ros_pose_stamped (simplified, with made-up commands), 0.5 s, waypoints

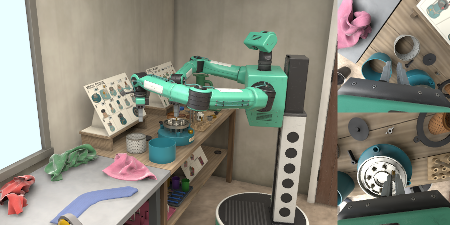R 544 46 927, 1 1 -100, -29 -96 -1, 9. L 695 318 982, 1 0 -100, 26 -97 0, 17. Base. Camera 256 2037 1570, 16 -94 -30, -99 -17 0
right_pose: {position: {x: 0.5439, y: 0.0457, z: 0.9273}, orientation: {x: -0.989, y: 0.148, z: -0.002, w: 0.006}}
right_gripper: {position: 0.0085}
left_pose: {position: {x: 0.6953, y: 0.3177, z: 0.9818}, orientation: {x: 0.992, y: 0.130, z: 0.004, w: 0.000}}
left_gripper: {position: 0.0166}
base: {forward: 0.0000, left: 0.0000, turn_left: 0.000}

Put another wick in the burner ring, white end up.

right_pose: {position: {x: 0.5433, y: 0.0453, z: 0.9046}, orientation: {x: -0.989, y: 0.148, z: -0.002, w: 0.006}}
right_gripper: {position: 0.0000}
left_pose: {position: {x: 0.6952, y: 0.3174, z: 0.9819}, orientation: {x: 0.992, y: 0.129, z: 0.004, w: 0.000}}
